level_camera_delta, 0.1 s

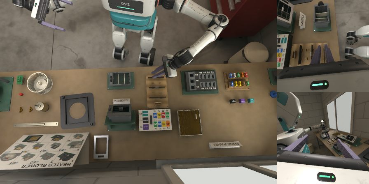R -380 755 571, 94 7 -33, -34 33 -88, 128. L 98 1007 334, -54 84 -8, -14 0 99, 18. Base. Camera 1095, 0 98 21, 100 0 0

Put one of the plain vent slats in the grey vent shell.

R500500500 L517517501500510499500 B500500500
